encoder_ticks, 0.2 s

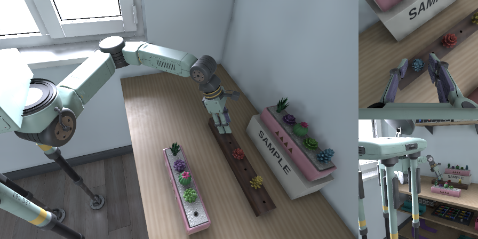R joints -57 93 82 107 90 68 -12, 796 -47 851, 38 -32 -87, -63 -77 0, 49. Torso joints 575. Base. Camera 447 -439 1423, 24 61 -75, 95 -32 4
1394,3109,2979,3271,3075,2816,1912,49,575,0,0,2048

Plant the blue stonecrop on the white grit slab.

1389,3096,2998,3281,3099,2800,1907,49,575,0,0,2048
